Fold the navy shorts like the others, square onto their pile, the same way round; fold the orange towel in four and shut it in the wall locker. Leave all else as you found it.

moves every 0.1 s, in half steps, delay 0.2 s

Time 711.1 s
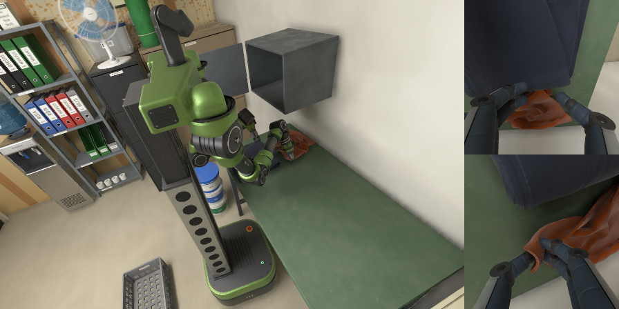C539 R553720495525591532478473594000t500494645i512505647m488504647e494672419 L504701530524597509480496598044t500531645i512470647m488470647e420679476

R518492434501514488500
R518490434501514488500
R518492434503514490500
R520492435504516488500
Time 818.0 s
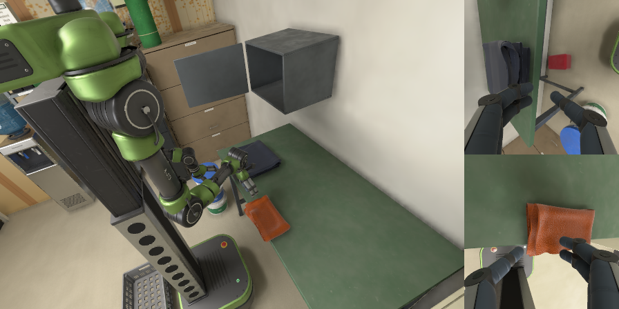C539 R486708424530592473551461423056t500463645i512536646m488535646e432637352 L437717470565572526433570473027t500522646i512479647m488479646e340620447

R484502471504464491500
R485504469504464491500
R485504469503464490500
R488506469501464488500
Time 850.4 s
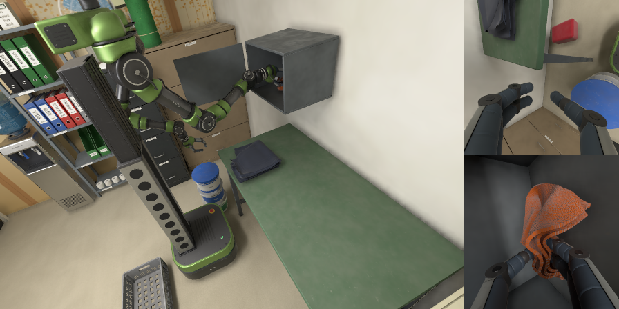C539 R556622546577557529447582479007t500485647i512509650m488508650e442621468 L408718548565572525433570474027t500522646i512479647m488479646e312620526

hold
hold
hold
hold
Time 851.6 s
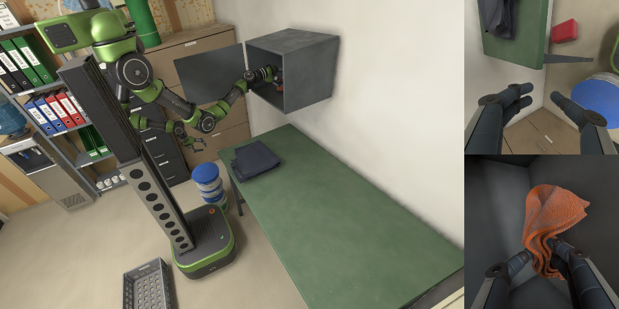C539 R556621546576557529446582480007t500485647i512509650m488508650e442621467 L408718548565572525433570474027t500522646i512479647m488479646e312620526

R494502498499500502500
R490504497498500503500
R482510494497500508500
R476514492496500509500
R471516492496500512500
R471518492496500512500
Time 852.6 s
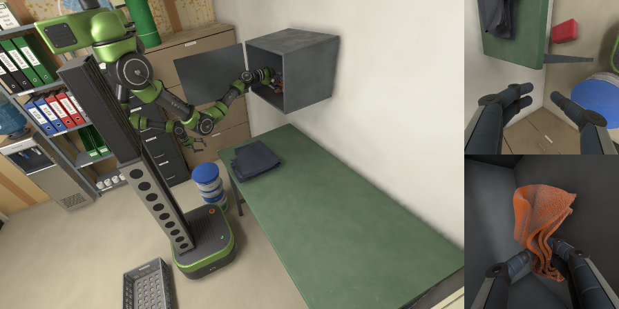C539 R549627544570566527438575476006t500485647i512509650m488508650e439623466 L408717548565572525433570474027t500522646i512479647m488479646e312620526

R477516488497500510500
R475516489497500510500
R478512489496500509500
R477512491497500508500
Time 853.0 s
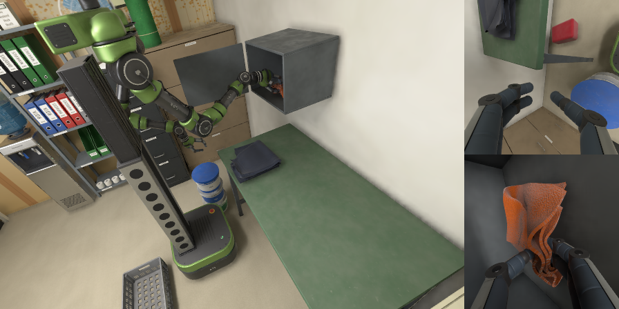C539 R546629543566570526435571474006t500486647i512509650m488508650e438624465 L408718548565572525433570474027t500522646i512479647m488479646e312620526

R481510491497500508500
R488508493
hold
R495502496
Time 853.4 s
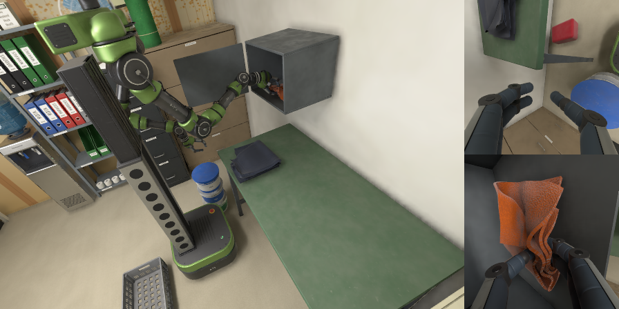C539 R543632542563574524431568473006t500486647i512510650m488508650e436625464 L408718548565572525433570474027t500522646i512479647m488479646e312620526

hold
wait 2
R500496497t500504498i500500496m500501496
R501494498t500496498i500509496m500511496
R501492498t500489498i500515495m500517495
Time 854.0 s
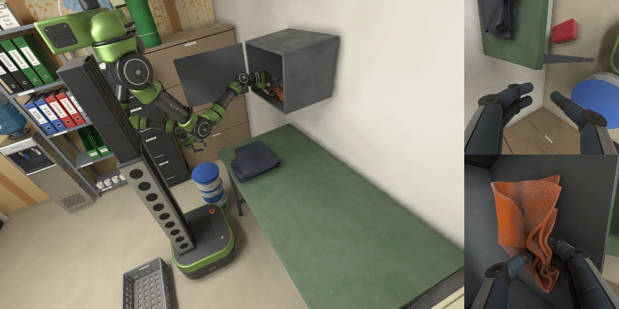C539 R542632541562574524431567473006t500486647i512510650m488508650e436625464 L409718548565572525433570474027t500522646i512479647m488479646e312620526

R501492498t500487498i500514495m500516495
R501492498t500490499i500509498m500510498
Rt500498500i500502501m500502501
R497496498i500502502m500503502
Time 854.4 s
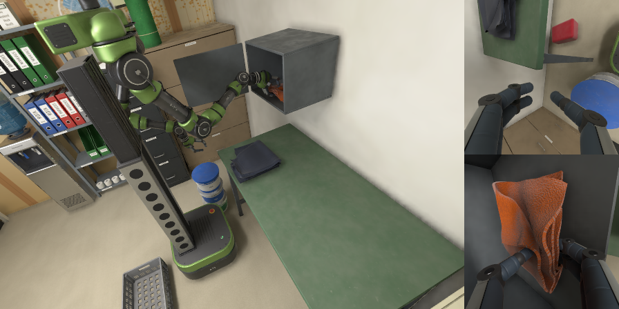C539 R542631541562574524431567473028t500477645i512522645m488522645e436625464 L408718548565572525433570474027t500522646i512479647m488479646e312620526

R494498495t500512497i500494500m500494500
R486498492t500522492i500485496m500485496
R480498490t500524490i500482495m500481495
R474498488t500514495i500487497m500487497
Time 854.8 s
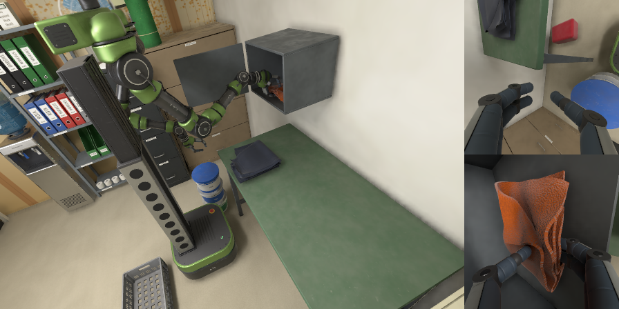C539 R542631541562574524431567473032t500477644i512525645m488526645e437625464 L408718548565572525433570474027t500522646i512479647m488479646e312620526

R471496489t500505500i500494500m500495500
R472498487t500501502i500498501m500499502
R474498488t500499502i500499501m500500501
R475498489t500499502m500500501
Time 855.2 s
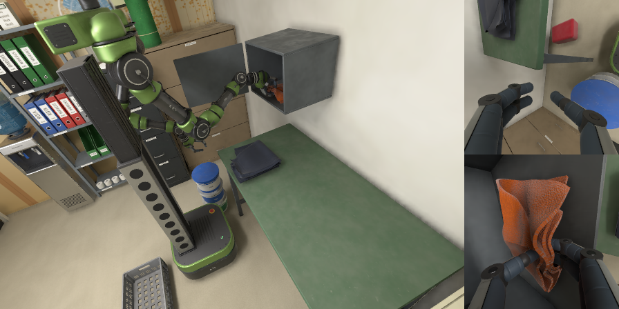C539 R538631540562574524431567473008t500490641i512516644m488515644e433627462 L408717548565572525433570474027t500522646i512479647m488479646e312620526

R477498491t500498501i500499500
R479496492t500498501m500501500
R479492492t500498501i500500501
R479484492t500498501m500501500
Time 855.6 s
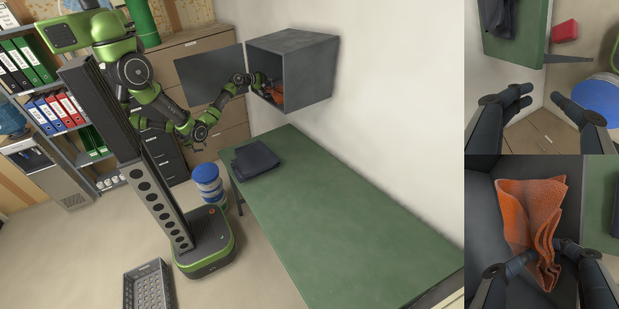C539 R535631538562574524431567473012t500488643i512517646m488517646e431628460 L409718548565572525433570474027t500522646i512479647m488479646e312620526

R479474492m500501501
R481464496501500498500t500499501i500500499
R484458498502500497500t500499501
R492456504
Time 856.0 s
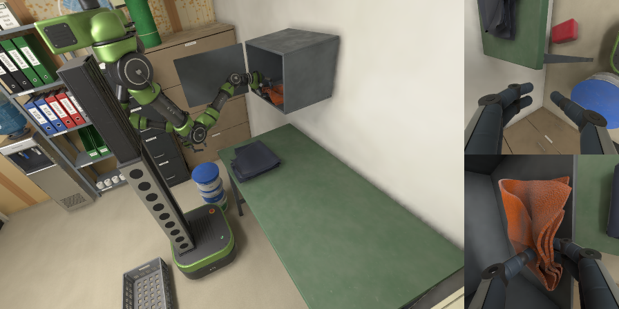C539 R532629537563574524431567473016t500486644i512518647m488518646e430629459 L409718548565572525433570474027t500522646i512479647m488479646e312620526

R499454509501500496500
R508454513501500496500i500500501
R514452518502500494500
R520452520
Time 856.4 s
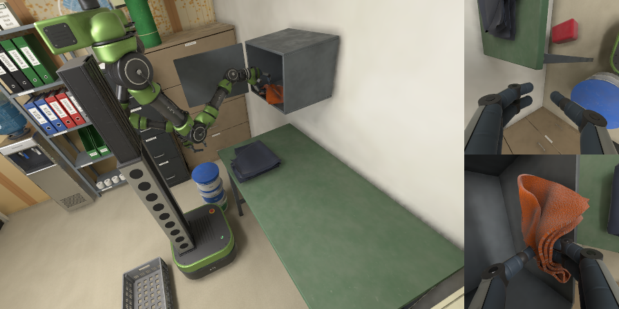C539 R530622538564573525432568473017t500484645i512518646m488519647e430628461 L408717548565572525433570474027t500522646i512479647m488479646e312620526

R522456521502500494500
R520464517
R515474511502500497500
R506484505
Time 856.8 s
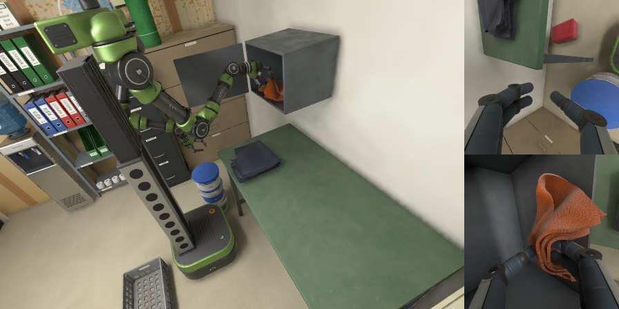C539 R533614542566571525434571474018t500484645i512519647m488519647e434626465 L409718548565572525433570474027t500522646i512479647m488479646e312620526

R502492501501500498500
hold
hold
hold
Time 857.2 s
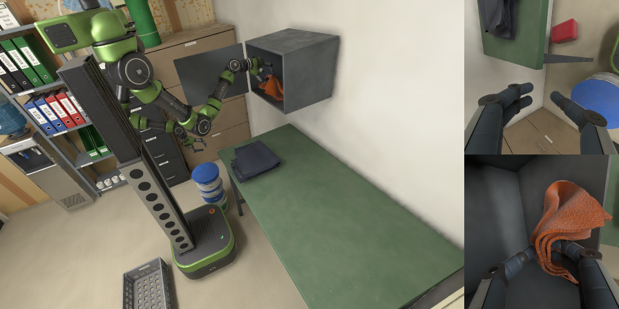C539 R535611544567570526435572474018t500484645i512519647m488519647e436624467 L408718548565572525433570474027t500522646i512479647m488479646e312620526

hold
hold
hold
R498498496
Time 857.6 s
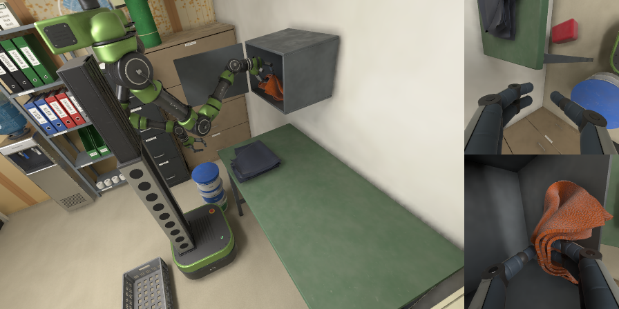C539 R535611544567570526435572474018t500484645i512519647m488519647e436624467 L408717548565572525433570474027t500522646i512479647m488479646e312620526

hold
Rt500505498i500495498m500496499
Rt500514494i500488496m500489496
R498496499t500522489i500482493m500482493
Rt500522488i500481492m500482492
hold
R498496496m500484494
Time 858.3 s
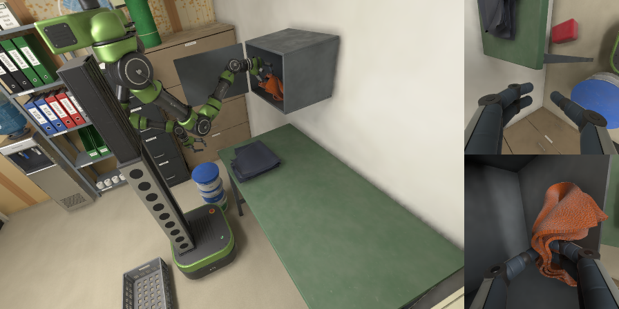C539 R535611544567569526435572475007t500490643i512514645m488514645e436624467 L408718548565572525433570474027t500522646i512479647m488479646e312620526

Rt500519490
R498494496
hold
hold
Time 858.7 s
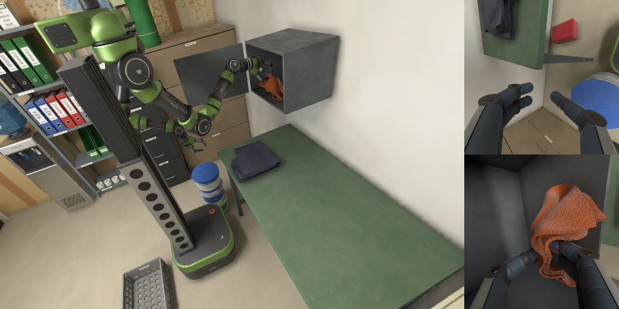C539 R535610544567570526435572474005t500491643i512514645m488513645e436624467 L408718548565572525433570474027t500522646i512479647m488479646e312620526

R498496499
hold
hold
R498498496
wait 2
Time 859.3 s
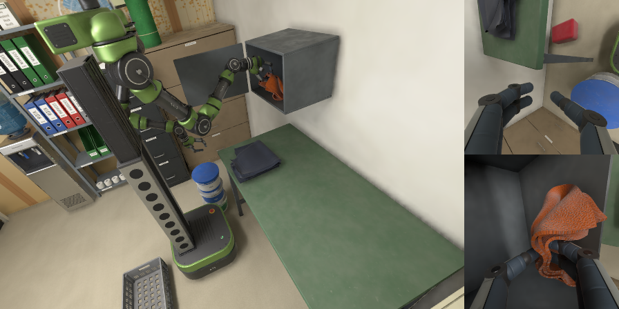C539 R536610544567570526435572474005t500491643i512513645m488513645e436624467 L408718548565572525433570474027t500522646i512479647m488479646e312620526

hold
R498496496502500497500
R498492496502500494500
R499488494505500489500
R501484496507500483500
R506480492511500475500
R509478491511500471500
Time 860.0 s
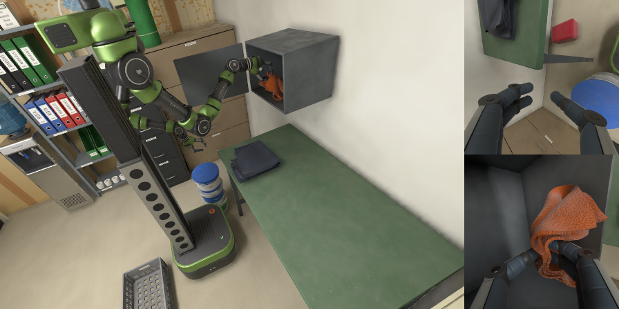C539 R536609543570566527438575476005t500491643i512513645m488513645e435625466 L408718548565572525433570474027t500522646i512479647m488479646e312620526

R515476489512500469500
R520480490511500471500
R527486490510500473500t500520489
R534490490509500474500
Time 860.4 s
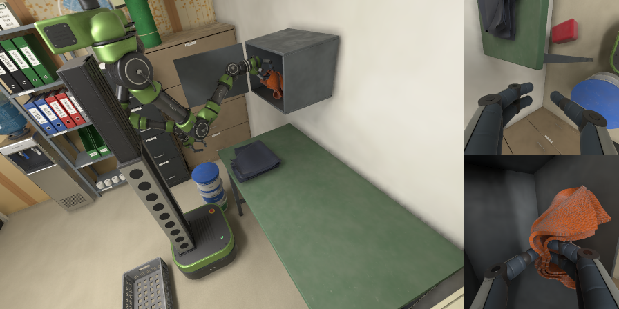C539 R538605542578555530449584480005t500491643i512513645m488512645e433626464 L408717548565572525433570474027t500522646i512479647m488479646e312620526

R549492491508500476500
R561496490508500479500
R576496494507500480500
R584498494506500485500
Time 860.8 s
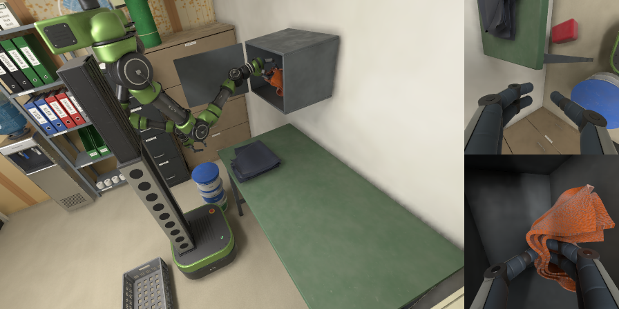C539 R544603541585541533462591485005t500491643i512513645m488512645e433627462 L408718548565572525433570474027t500522646i512479647m488479646e312620526

R586498498505500489500
R583498499503500492500
R583500501501500498500
R580504502499500502500
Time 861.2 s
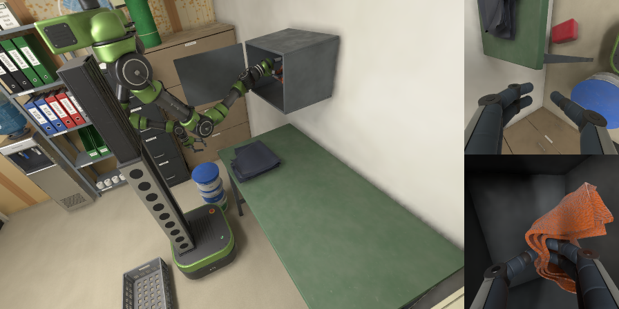C539 R560603541589531534471595489005t500490643i512513645m488512644e443622465 L409718548565572525433570474027t500522646i512479647m488479646e312620526

R569510504498500506500
R552516503497500508500
R522526504497500510500
R496532502496500512500
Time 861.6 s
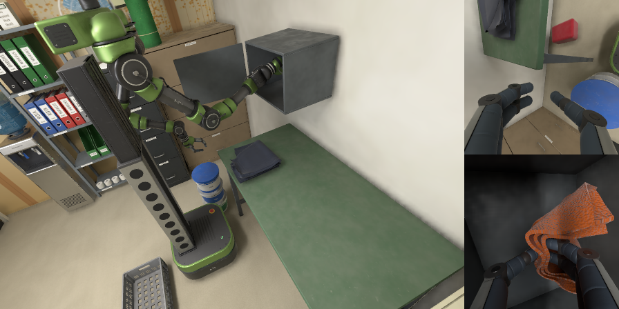C539 R573605542588532534470595488005t500490643i512513645m488512644e452615468 L409718548565572525433570474027t500522646i512479647m488479646e312620526

R475538504495500514500
R466536505495500514500
R464532506496500512500
R465528507496500512500
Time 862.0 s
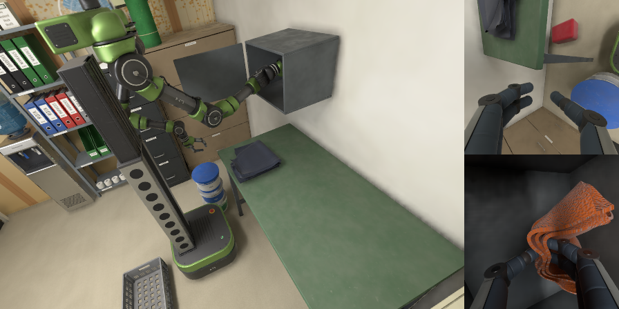C539 R573611543586539533463592486005t500491643i512513645m488512645e451616469 L409717548565572525433570474027t500522646i512479647m488479646e312620526

R465528507495500514500
R465526507495500514500
R465522504495500511500
R463522503495500511500
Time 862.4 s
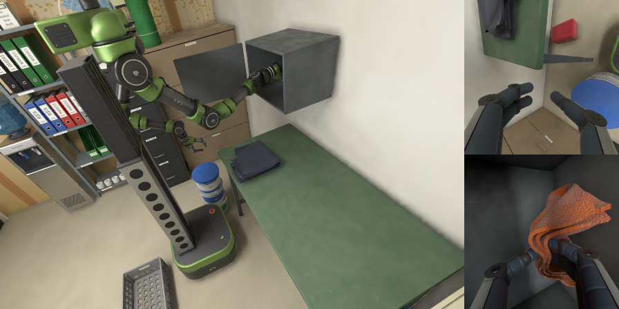C539 R568616544583546532457589484005t500491643i512513645m488512645e448617468 L408717548565572525433570474027t500522646i512479647m488479646e312620526

R463518503495500511500
R465516504496500512500
R469510502497500510500
R473508503497500508500
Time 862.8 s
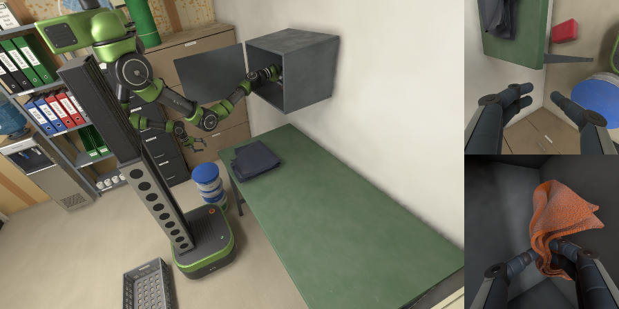C539 R562620545580552531451585481005t500491643i512513645m488512645e445619468 L408718548565572525433570474027t500522646i512479647m488479646e312620526

R480504500498500506500
R486500499
R491498499
hold
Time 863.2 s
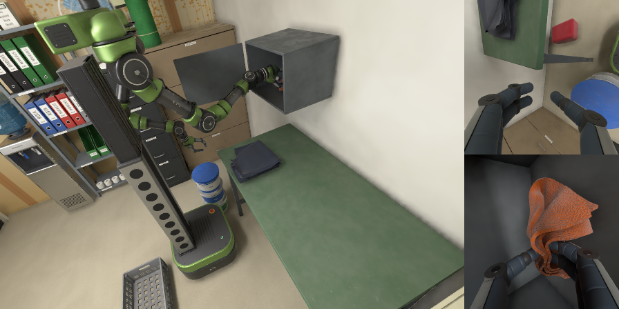C539 R558622546577557530447582479005t500491643i512513645m488512645e443621468 L408718548565572525433570474027t500522646i512479647m488479646e312620526

hold
R500498497
hold
hold
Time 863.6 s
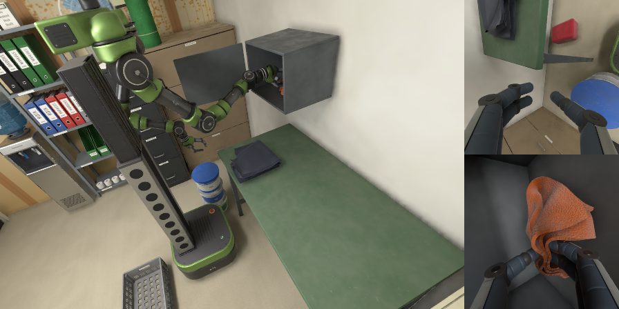C539 R557622546576558529446582479005t500491643i512513645m488512645e443621468 L408718548565572525433570474027t500522646i512479647m488479646e312620526

hold
hold
hold
hold
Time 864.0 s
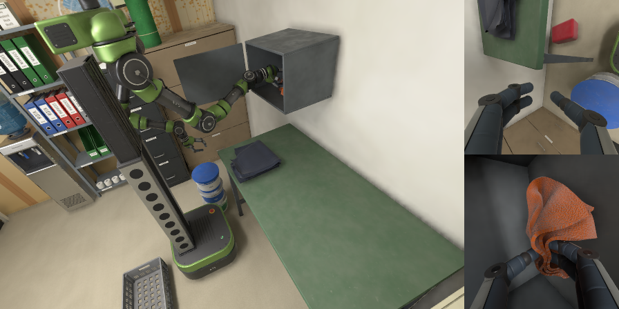C539 R557622546576558529446582479005t500491643i512513645m488512645e443621468 L408718548565572525433570474027t500522646i512479647m488479646e312620526

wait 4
R503494492496498495500
R508490486494498491500
R515486476489498485500
R518482471486498482500
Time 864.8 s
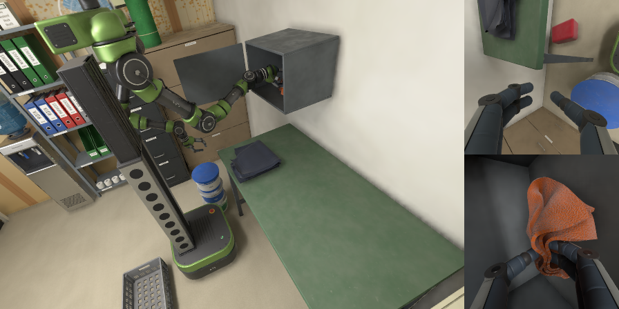C539 R557622546577557529448582478005t500491643i512513645m488512645e443621468 L408718548565572525433570474027t500522646i512479647m488479646e312620526

R522480467481496479500
R522480467478496479500
R520484465477498481500
R517488470479498482500
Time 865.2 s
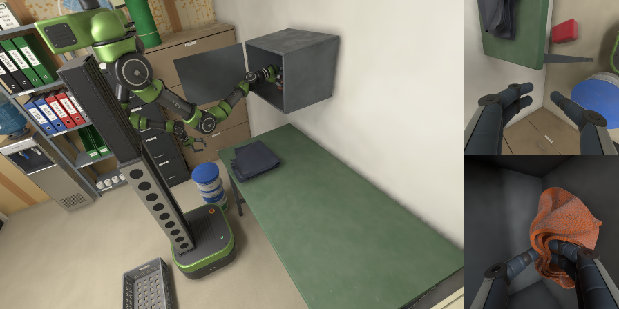C539 R561618540583550525458585468005t500491643i512513645m488512645e443621465 L408718548565572525433570474027t500522646i512479647m488479646e312620526

R514490473479498485500
R512492477481498489500
R509494481484500491500
R506496485488500493500
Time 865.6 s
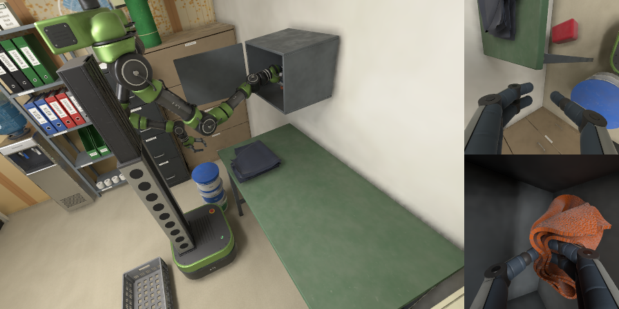C539 R565617536587545520466584457005t500491643i512513645m488512644e444622464 L408717548565572525433570474027t500522646i512479647m488479646e312620526

R503498490
R500500493496500499500
R495506496496500502500
R490512500498500506500
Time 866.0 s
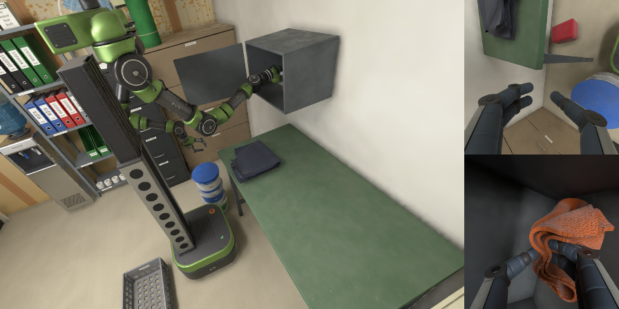C539 R566617534588544518468582453005t500491643i512513645m488512644e444622463 L409717548565572525433570474027t500522646i512479647m488479646e312620526

R485520504497500510500
R482526507497500515500
R480528510497500515500
R479526512497500515500
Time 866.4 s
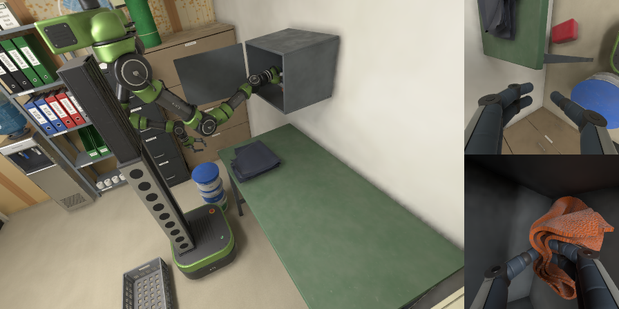C539 R564619534586548517465580452004t500491643i512513645m488512645e444622463 L408717548565572525433570474027t500522646i512479647m488479646e312620526

R477520515499500514500i500483493
R474516518501500516500
R469512525505500514500
R466512530507500515500
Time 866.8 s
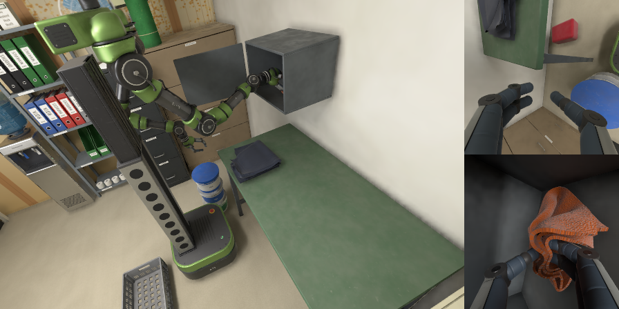C539 R561624537582556516458576451004t500491643i512513645m488512645e443622464 L408718548565572525433570474027t500522646i512479647m488479646e312620526

R464512533511500515500
R464510533514502515500
R462510534514502515500
R464510533514504515500
